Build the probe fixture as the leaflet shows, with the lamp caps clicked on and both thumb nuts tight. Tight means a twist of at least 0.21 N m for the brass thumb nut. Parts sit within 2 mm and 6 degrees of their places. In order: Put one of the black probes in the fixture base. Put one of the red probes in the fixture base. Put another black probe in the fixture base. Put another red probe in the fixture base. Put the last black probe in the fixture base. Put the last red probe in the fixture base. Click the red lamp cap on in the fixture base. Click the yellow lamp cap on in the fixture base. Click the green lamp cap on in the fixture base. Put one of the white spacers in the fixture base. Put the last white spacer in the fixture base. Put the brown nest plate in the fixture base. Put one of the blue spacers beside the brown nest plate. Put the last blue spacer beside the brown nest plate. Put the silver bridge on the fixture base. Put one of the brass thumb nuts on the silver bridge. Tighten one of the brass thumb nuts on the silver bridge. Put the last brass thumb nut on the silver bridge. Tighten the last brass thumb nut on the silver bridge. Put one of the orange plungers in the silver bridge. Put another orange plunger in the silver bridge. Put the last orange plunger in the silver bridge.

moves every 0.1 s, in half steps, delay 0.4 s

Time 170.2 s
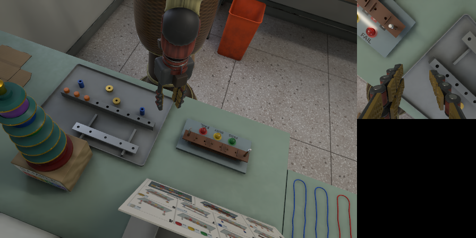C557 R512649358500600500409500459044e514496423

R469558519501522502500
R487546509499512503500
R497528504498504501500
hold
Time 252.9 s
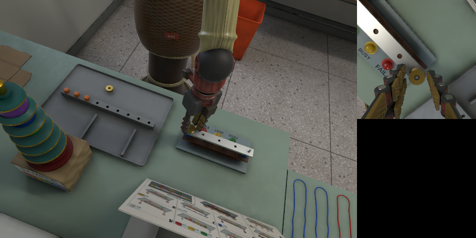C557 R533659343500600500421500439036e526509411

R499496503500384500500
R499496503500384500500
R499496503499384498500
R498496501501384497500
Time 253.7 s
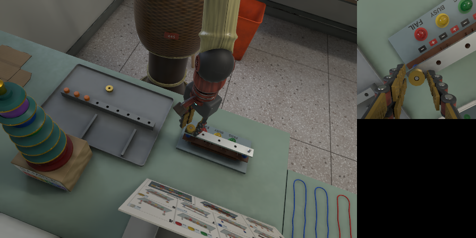C557 R533659343500600500574500433036e526509411

hold
R497498504499500498479
R497498504500502500500
hold
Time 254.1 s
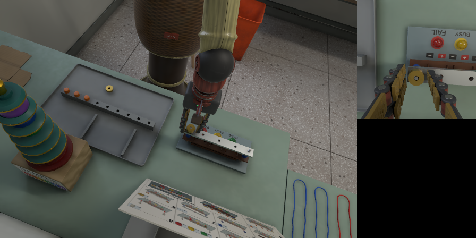C557 R533659343500600500598500478036e527509411

R498494501500502500500
R499496503499504498500
R499496503499512498500
R497496504500548500500
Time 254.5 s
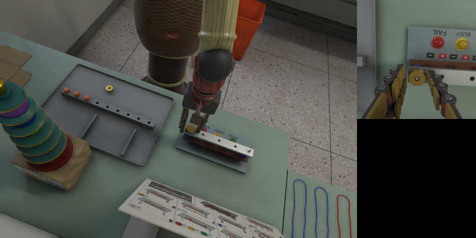C557 R533659343500600500597501478036e526509411

R497496504501588502500
R497498504501606502500
R497498504500610500500
R497498504500610500500
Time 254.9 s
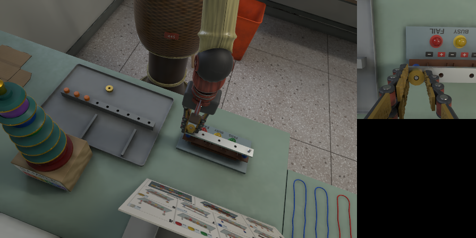C557 R533659343500600500592500462026e526509411

R497498504500610500500
R497498504500610500500
R497498504501610502500
R497498504501608502500
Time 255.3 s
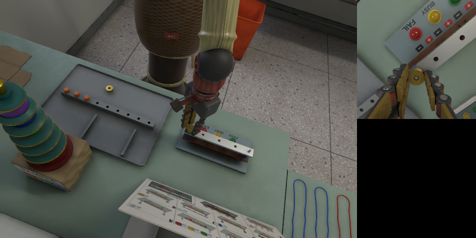C557 R533659343500600500545500411026e526509411

R497498504500606500500
R497498504500600500500
R497498504500592500500
R498498505500586500500
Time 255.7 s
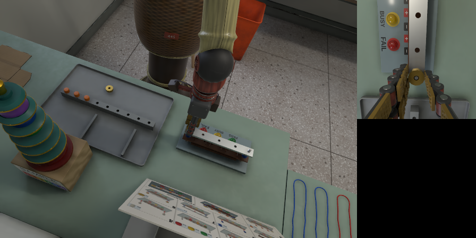C557 R533659343500600500464500407026e526509411

R498498505500580500500
R498496505500578500500
R498496505501576502500
R499496503501576502500
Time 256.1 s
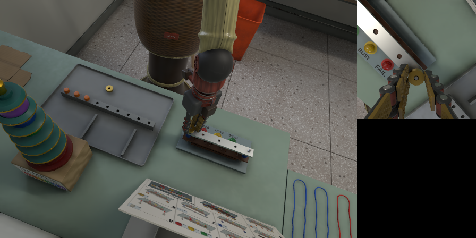C557 R533659343500600500411500454026e526509411

R499496503500576500500
R499496503499576498500
R496496502499576498500
R496496502500576500500
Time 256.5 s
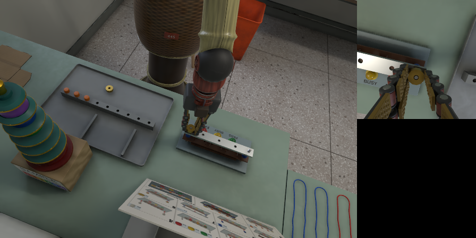C557 R533659343499600500401499511027e526509411

R497496504501576502500
R499496503500576500500
R497496504500576500500
R497496504500576500500
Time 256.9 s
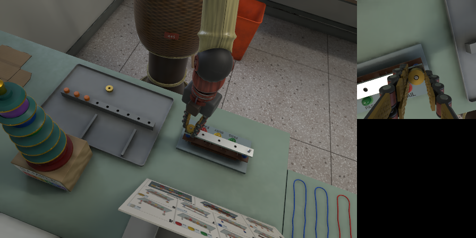C557 R533659343500600500422500563027e526509411

R499496503500576500500
R499496503500576500500
R497496504500576500500
R497496504500576500500
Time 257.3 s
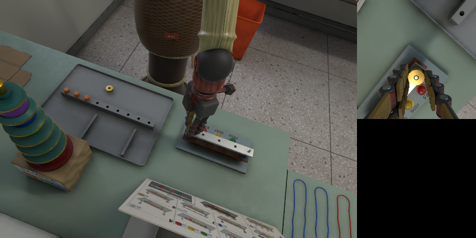C557 R533659343500600500468500595027e526509411

R497496504500576500500
R497496504501576502500
R497496504501570502500
R497496504500544500500
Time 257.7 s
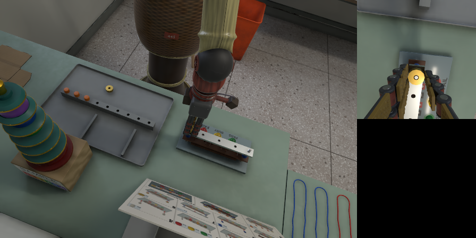C557 R533659343500600500524500597027e526509411

R497496504500516500500
hold
hold
R497496504500522500500
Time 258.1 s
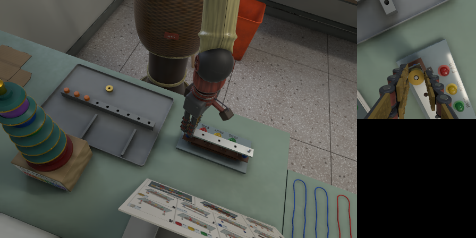C557 R533659343500600500569500572026e526509411

R497496504500544500500
R497496504500554500500
R497498504500550500500
R497498504501532502500
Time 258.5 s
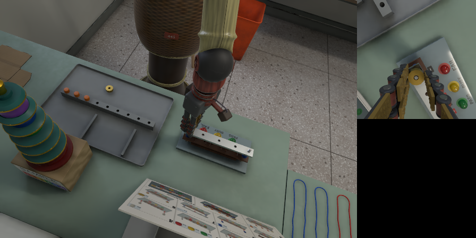C557 R533659343500600500573500569026e526509411

hold
hold
hold
R497498504500498500510
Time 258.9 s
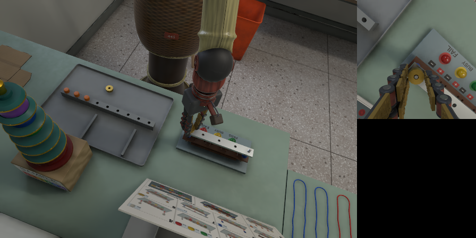C557 R533659343500600500592500539026e526509411

hold
R497498504500496500500
R497498504500488500500
R497498504500448500500
R498496501500406500500
R498496501502388499500
R498496501502384499500
